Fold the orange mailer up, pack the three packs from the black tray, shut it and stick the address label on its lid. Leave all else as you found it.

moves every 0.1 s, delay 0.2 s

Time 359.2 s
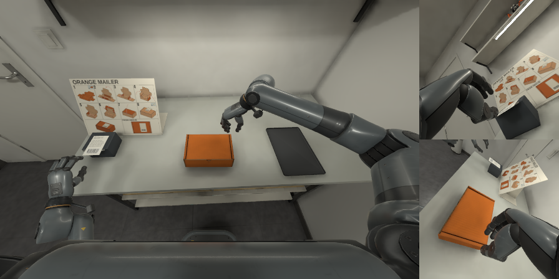C552 R524621356517598496405517526024t516527624i525567625m506567625r486567621e601569290 L367629318481542589509591459030t517476624i526430625m506430624r485430621e435620203 E500552

hold
L495515513
L490529527t500499500i500501500r500501500
L490525532m500501500
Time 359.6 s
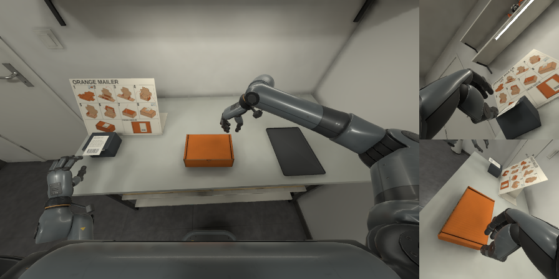C552 R523621356517598496405517526024t516527624i525567625m506567625r486567621e601569290 L367629319481542589509591459030t517476624i526430625m506430624r485430621e435620203 E500552

L491514530t500498500i500502500m500502500r500502500
L494506525t500496499i500503499m500501500
L496501521t500499500i500501500m500501500
L498500512
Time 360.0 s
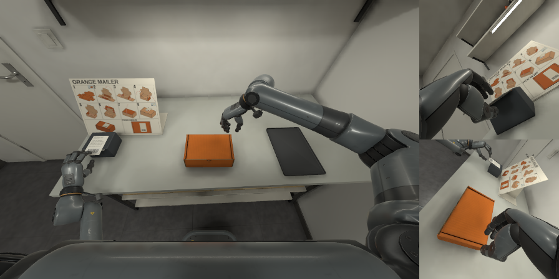C552 R523621356517598496405517526024t516527624i525567625m506567625r486567621e601569290 L363638332481542589509591459028t517475624i525431625m506431624r485431621e430623216 E500552

L499500504
hold
Lt500498500i500503500m500502500r500503500
Lt500496499m500501500
Lt501489497i499506498m500503499r500502500
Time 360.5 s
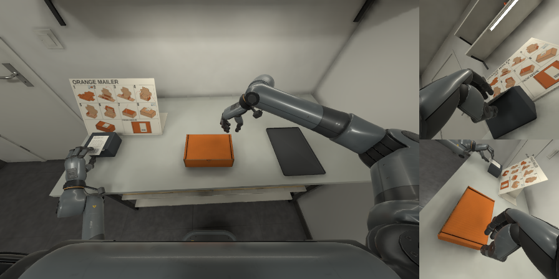C552 R523621356517598496405517526024t516527624i525567625m506567625r486567621e601569290 L362639336481542589509591459026t517474624i525432625m506432624r486432621e428624221 E500552

Lt500498500i500502500m500501500
Lt501494499i500504499m500502500r500502500
Lt500504502i500499501
Lt500499500i500501500r500502500
